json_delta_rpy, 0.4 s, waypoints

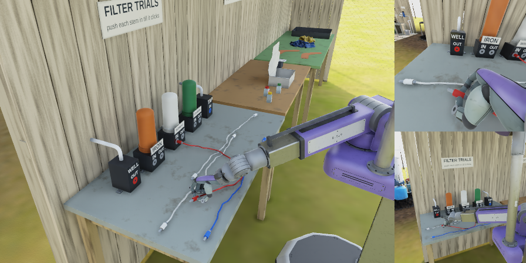R 489 587 30, 6 51 -86, 99 -12 -1, 0, tips 19 36 104, 19 60 104, 7 31 70, -8 28 64, -17 30 56. Base. Camera -73 1284 837, 54 -69 -48, -79 -62 -1

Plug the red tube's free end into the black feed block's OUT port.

{"arm": {"position": {"x": 28.5, "y": -30.3, "z": 24.6}, "rotation": {"roll": -0.8, "pitch": -0.2, "yaw": -21.4}, "thumb": {"thumb_x": 2.4, "thumb_y": 20.2, "thumb_z": -14.3}, "index": {"index_x": 5.4, "index_y": -22.9, "index_z": -17.3}, "middle": {"middle_x": -0.2, "middle_y": 1.2, "middle_z": -1.1}, "ring": {"ring_x": 0.0, "ring_y": 0.9, "ring_z": -2.5}, "little": {"little_x": 0.1, "little_y": 1.0, "little_z": -0.4}}, "base": {"forward": 0.0, "left": 0.1, "turn_left": 0.0}}
